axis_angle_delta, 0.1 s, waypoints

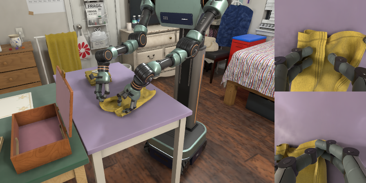R 691 -77 52, 39 27 -88, 8 -96 -26, 0, tips 0 -2 142, 12 -1 143, -12 7 146. L 649 35 30, 19 -48 -86, 8 -86 50, 27, tips 0 23 146, 12 -21 147, -12 -22 146. Base. Camera 1228 676 563, -65 -60 -46, -67 74 -3

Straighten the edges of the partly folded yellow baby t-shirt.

right position: 0.0 0.8 0.0; rotation: -0.55 0.75 0.37 2.7; gripper: 0.1; thumb: 0.0 1.8 -1.1; index: 0.0 -1.1 -0.6; middle: 0.0 -1.8 -1.0
left position: 0.1 0.0 0.0; gripper: 2.8; thumb: 0.0 0.0 0.0; index: 0.0 0.0 0.0; middle: 0.0 -0.2 0.1
base: 0.0 -0.1 0.0
